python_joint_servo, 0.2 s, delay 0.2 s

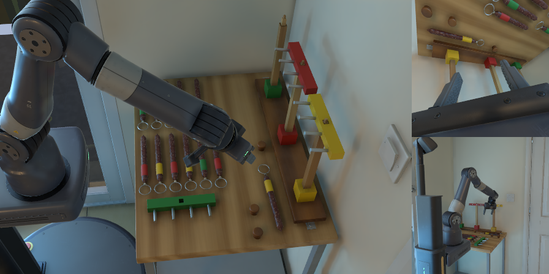R joints 21 32 83 36 57 -80, 571 -78 255, 37 39 -84, -66 75 5, 70. Torso joints 536. Base. Camera 412 -746 1078, 8 65 -75, 99 -11 1
arm.servo_j([0.368, 0.561, 1.454, 0.633, 0.991, -1.400])
arm.gripper.move(0.070)
torso.move(0.536)
base.move(0.000, 0.000, 0.000)

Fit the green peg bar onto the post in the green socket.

arm.servo_j([0.459, 0.633, 1.573, 0.721, 1.056, -1.872])
